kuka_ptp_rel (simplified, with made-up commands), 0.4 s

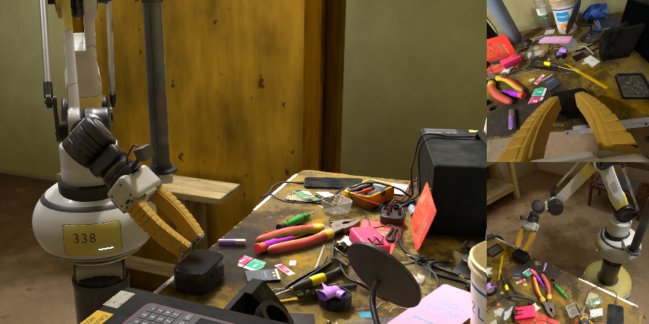R joints -5 31 136 43 63 116, 667 215 909, 41 65 -65, 85 -53 0, 30. Torso joints 9. Camera 1678 138 1366, -94 16 -29, 17 99 -1

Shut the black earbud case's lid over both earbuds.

PTP_REL {A1 2.88, A2 -7.70, A3 -6.75, A4 0.89, A5 2.27, A6 -2.13}
GRIP(67.9)
